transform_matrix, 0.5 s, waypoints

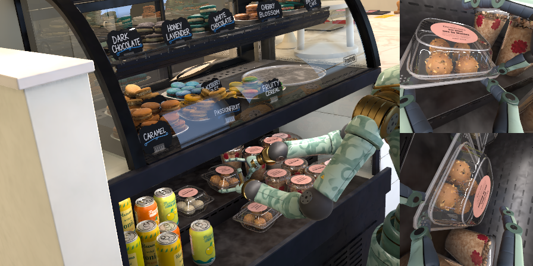R 573 202 647, 76 46 -45, 34 31 89, 83, tips 0 -52 96, 0 49 97. L 540 231 616, 86 -42 -30, -41 -91 8, 75, tips 0 24 97, 0 -62 87. Camera -503 1288 1342, 71 -62 -33, -68 -72 -10
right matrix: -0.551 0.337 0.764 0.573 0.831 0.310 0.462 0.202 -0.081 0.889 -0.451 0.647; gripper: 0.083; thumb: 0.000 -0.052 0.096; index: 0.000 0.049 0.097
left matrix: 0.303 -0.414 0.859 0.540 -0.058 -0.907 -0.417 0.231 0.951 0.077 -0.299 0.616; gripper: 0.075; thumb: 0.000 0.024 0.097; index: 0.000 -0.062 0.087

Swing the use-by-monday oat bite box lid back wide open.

right matrix: -0.541 0.332 0.772 0.572 0.840 0.266 0.474 0.210 -0.048 0.905 -0.423 0.652; gripper: 0.072; thumb: 0.000 -0.026 0.101
left matrix: 0.338 -0.423 0.841 0.540 0.029 -0.888 -0.458 0.223 0.941 0.179 -0.288 0.622; gripper: 0.058; thumb: 0.000 0.018 0.096; index: 0.000 -0.015 0.097
